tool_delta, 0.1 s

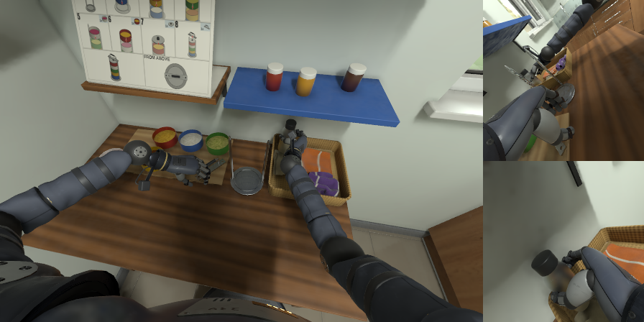R 209 586 603, -31 36 88, 94 0 33, 50, tips 15 12 125, 24 77 125, 6 78 125, -10 43 55, -22 42 51. L -159 585 359, 18 98 3, -97 18 -16, 40, tips 15 -20 125, 21 -75 125, 4 -75 125, -13 -75 122, -28 -77 109. Base. Head 8 52. Camera 698, 0 79 61, 100 0 0

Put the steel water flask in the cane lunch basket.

R498501501500500500485t505544486i498477495m500478494r500500500l501499501 L501500500500500500501t500500500i500500500m500500500r500500500l500500500 B500500500 E501500
